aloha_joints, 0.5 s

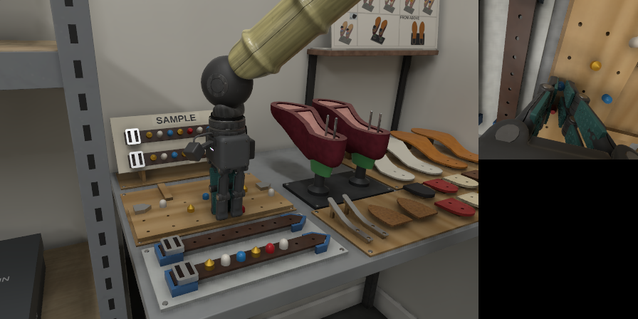R joints 124 7 31 88 -40 -49 135, 812 -26 18, 0 0 -100, 100 -4 0, 12. Torso joints 525. Camera 291 218 325, 83 -43 -35, -45 -89 2
[2.165, 0.121, 0.542, 1.543, -0.698, -0.852, 2.348, 0.11, 0.525]

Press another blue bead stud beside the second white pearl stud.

[2.232, 0.146, 0.535, 1.623, -0.692, -0.845, 2.359, 0.00, 0.524]
